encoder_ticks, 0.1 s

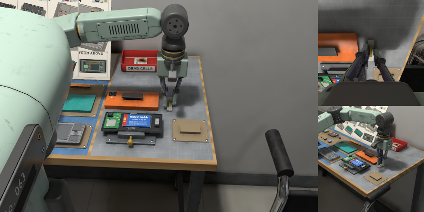R joints -9 101 81 99 77 97 90, 599 -338 25, 0 0 -100, -5 -100 0, 13. Torso joints 527. Base. Camera -126 -280 559, 79 -3 -61, -2 -100 3
1950,3200,2971,3178,2930,3152,3076,13,527,0,0,2048

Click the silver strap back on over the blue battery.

1950,3199,2971,3179,2930,3151,3075,0,526,0,0,2048
